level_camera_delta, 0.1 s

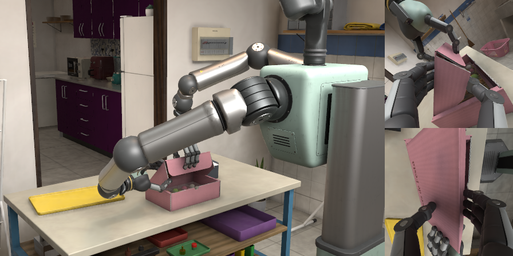R -28 478 1623, 2 100 -2, 66 -3 -75, 53, tips 0 -35 145, 23 36 147, 0 36 147, -23 35 147. L -100 507 1566, 75 -1 66, 49 67 -55, 50, tips 0 35 144, 23 -32 147, 0 -33 146, -23 -34 147. Base. Camera 1484, 0 21 98, 100 -1 0

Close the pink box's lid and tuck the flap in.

R499502502501500501496t500500500i500496499m500496499r500498499 L501500499499501500485t500489498i500504500m500505499r500507499 B500500500
